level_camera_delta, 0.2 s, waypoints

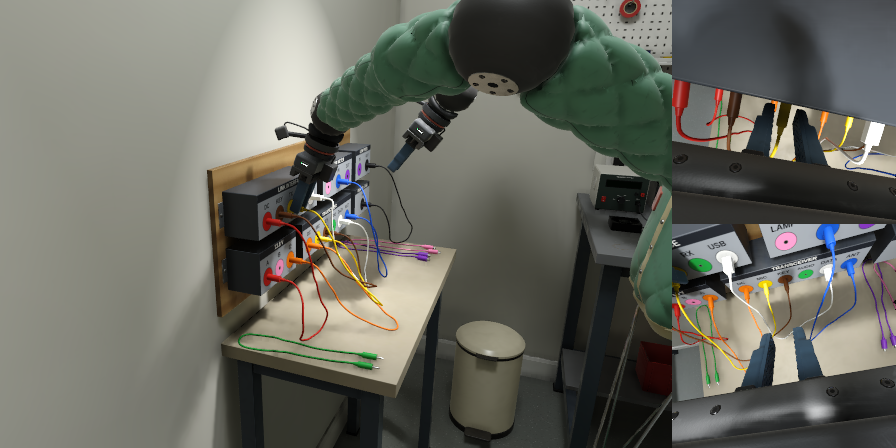R 139 211 1116, -55 81 22, 36 0 93, 22. L -75 277 1002, -34 93 13, 36 0 93, 22. Base. Camera 1321, 0 30 95, 100 -1 0

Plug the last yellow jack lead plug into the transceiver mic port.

R502500499500499500500 L502497499500500501500 B500500500
